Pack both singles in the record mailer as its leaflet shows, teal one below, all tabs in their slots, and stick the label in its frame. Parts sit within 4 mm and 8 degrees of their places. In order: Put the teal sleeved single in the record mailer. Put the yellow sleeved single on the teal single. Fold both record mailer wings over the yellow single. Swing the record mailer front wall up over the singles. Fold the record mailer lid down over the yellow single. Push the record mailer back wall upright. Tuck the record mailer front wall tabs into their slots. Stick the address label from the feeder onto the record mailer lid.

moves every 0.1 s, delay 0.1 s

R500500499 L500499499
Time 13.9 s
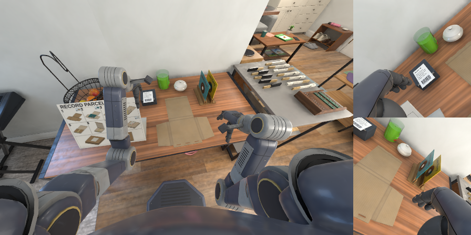C555 R551617318500600500490500599096t515488623i521606624m504606625r487607622l472604602e547631254 L448610359500600500510500400096t515512623i521394624m504394625r487393622l472396602e443617284

B503498501
B511491503
B522483507
B531476510
B539470512
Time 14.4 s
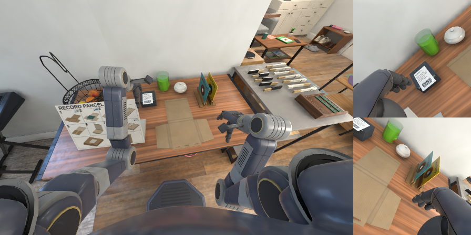C554 R551617319500600500490500599096t515488623i521606624m504606625r487607622l472604602e547631254 L448609360500600500510500400096t515512623i521394624m504394625r487393622l472396602e444617284

R502501502 B545466513
B548464514
B547464515
B544466514
B539470512
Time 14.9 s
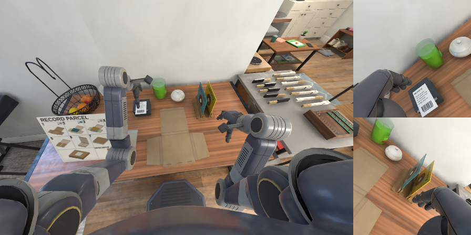C555 R551617318500600500490500599096t515488623i521606624m504606625r487607622l472604602e546631251 L448610359500600499510500400096t515512623i521394624m504394625r487393622l472396602e442617281

B531476510
B522483507
L497499496 B512491504
hold
hold
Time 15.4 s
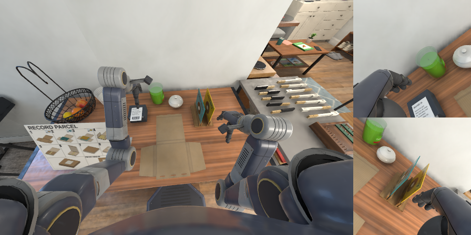C555 R551617317500600500490500599096t515488623i521606624m504606625r487607622l472604602e547631253 L448610358499600499510499400096t515512623i521394624m504394625r487393622l472396602e443617282

hold
hold
hold
hold
hold
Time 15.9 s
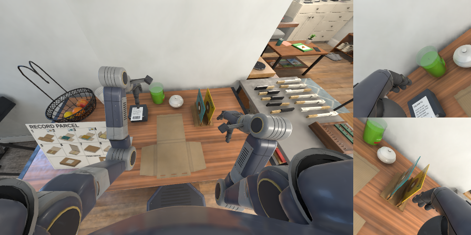C555 R551617318500600500490500599096t515488623i521606624m504606625r487607622l472604602e547631254 L448610359500600500510500400096t515512623i521394624m504394625r487393622l472396602e443617284

hold
hold
hold
hold
Ri501500500r500492501l500499501
